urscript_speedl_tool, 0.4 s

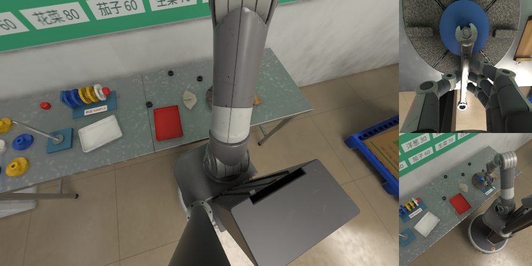R 186 712 495, 10 99 -4, 97 -8 24, 12, tips 0 -20 175, 30 16 177, 0 15 177, -30 14 177. Base. Camera 807, 0 92 40, 100 0 0

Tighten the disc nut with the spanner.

speedl(in_tool([0.040, -0.133, -0.015, 0.11, -0.13, 1.59]), a=5)
rq_move(255)
set_thumb([0.000, 0.000, 0.000])
set_index([0.000, 0.000, 0.000])
set_middle([0.000, 0.000, 0.000])
set_ring([0.000, 0.000, 0.000])
set_base([0.000, 0.000, 0.000])
